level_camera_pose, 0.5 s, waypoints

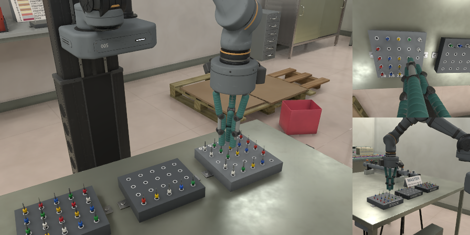R 121 398 649, -1 100 0, -29 0 -96, 15. Camera 484, -1 46 89, 100 1 0
R530599412499600500471500404015

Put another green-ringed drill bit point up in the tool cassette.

R531610413500600501471500404015
